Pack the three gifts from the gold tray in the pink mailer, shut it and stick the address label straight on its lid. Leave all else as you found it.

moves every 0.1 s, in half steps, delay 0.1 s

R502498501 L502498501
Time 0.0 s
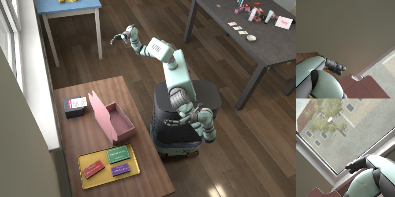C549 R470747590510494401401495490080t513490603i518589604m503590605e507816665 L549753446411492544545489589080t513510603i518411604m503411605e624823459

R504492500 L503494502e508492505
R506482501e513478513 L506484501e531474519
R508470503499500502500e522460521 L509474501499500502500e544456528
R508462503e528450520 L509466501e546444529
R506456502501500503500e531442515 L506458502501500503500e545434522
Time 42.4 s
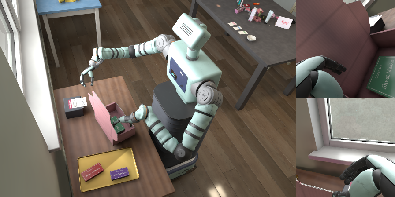C549 R429765504521571432404501471023t512521604i517557605m504557605e493762587 L486793450484598507599515507080t513511603i518413605m503409604e565765397

L554474411486532502500t500498501i500501500m500504500
L547476407486532502500t500499501m500504500
L535480403486532502500t500503499i500499500m500499500
L515488402486532502500t500501499m500499500
L492492403486532502500t500497501i500502500m500503500
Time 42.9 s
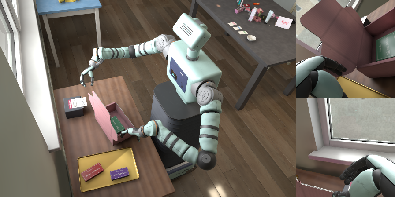C549 R429765504521571432404500471023t512521604i517557605m504557605e493763587 L498787425483599499595516474080t513510603i518414605m503412605e585744377

L465498412486530502500t500495502i500503501m500503501
L443504423486530502500t500492503i500505501m500503501
L425508436486532502500t500498500i500501500m500503500
L413508450486532502500t500498501i500501500m500502500
L406510464486532502500t500501499i500498499
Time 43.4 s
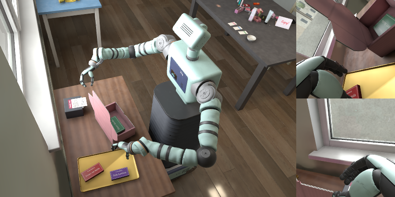C549 R429765504520571432404501472023t512521604i517557605m504557605e493763587 L483789403480598492583512446074t513504605i518418606m504416605e580730373

L403510474486532502500t500500501i500499500
L404510481487532500500t500496501i500503501m500502500
L410510487488530501500t500499500i500502500
L434508492490522502500t500497500i500502500m500501500
L459506497493514501500t500493501i500503500m500502500
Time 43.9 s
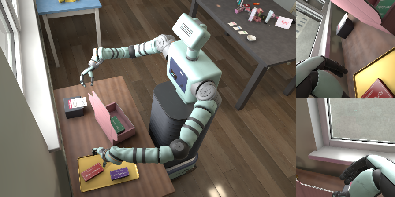C549 R429765504520571432404501472023t512521604i517557605m504557605e493763587 L457792396477596488564506423070t513502606i518420606m504418606e554737385

L482500500495508502500t500502499i500498499m500499500
Lt500499500i500501500m500502500
Lt500505498i500498499m500500499
Lt500500499i500501500m500501500
Lt500503499i500498499m500499500
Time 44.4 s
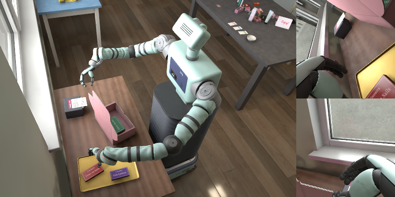C549 R429765504520571432404500472023t512521604i517557605m504557605e493763587 L453793395475596486560504420069t513501605i518420606m504419605e547738391

Li500499500
L503498504
hold
hold
hold
R503502499e495496506 L504504502e495514506
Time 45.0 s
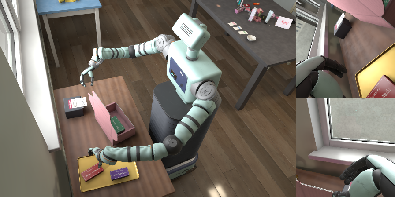C549 R429765504521571432404500472023t512521604i517557605m504557605e493763587 L453793396476596486560504420072t513503604i518419606m504418605e547738391

R501518498e486490522 L502520501501500498500e495546509
R500536500e481496533 L502538501e496574507
R500546500501500498500e481504533 L502548501e498584504
R500548500e482504526 L501548498e499578502
R502542501e484504526 L503540499e497570501
